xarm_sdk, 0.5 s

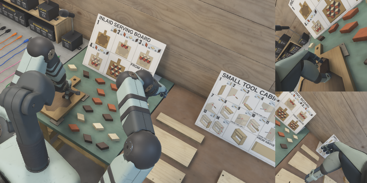R 504 -62 335, 0 0 -100, 100 0 0, 81, tips 13 -10 103, 18 89 104, 3 90 105, -11 90 102. L 448 390 34, 1 1 -100, -76 -65 -1, 24, tips 13 -14 105, 13 -65 106, 5 -36 62, -9 -34 55. Base. Camera -114 -440 1145, 55 40 -73, 67 -73 10
right.set_servo_cartesian([504.0, -61.9, 334.7, -179.9, 0.1, 90.0])
right.set_gripper_position(850)
right.move_thumb(12.5, -10.3, 103.3)
right.move_index(17.8, 89.0, 104.3)
right.move_middle(3.3, 89.6, 105.3)
right.move_ring(-10.6, 89.9, 102.2)
left.set_servo_cartesian([448.0, 390.4, 34.0, -179.4, -0.1, -49.2])
left.set_gripper_position(253)
left.move_thumb(12.8, -13.9, 104.6)
left.move_index(13.1, -64.8, 105.7)
left.move_middle(5.3, -36.2, 62.0)
left.move_ring(-8.7, -33.8, 54.8)
base.move(0.0, 0.0, 0.0)

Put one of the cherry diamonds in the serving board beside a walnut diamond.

right.set_servo_cartesian([503.5, -61.8, 334.9, -179.9, 0.1, 90.0])
left.set_servo_cartesian([490.9, 369.6, 66.4, -179.5, -0.2, -52.4])
left.set_gripper_position(258)
left.move_thumb(13.0, -13.6, 104.6)
left.move_index(13.1, -64.4, 105.7)
left.move_middle(5.4, -36.7, 61.6)
left.move_ring(-8.8, -33.8, 54.9)
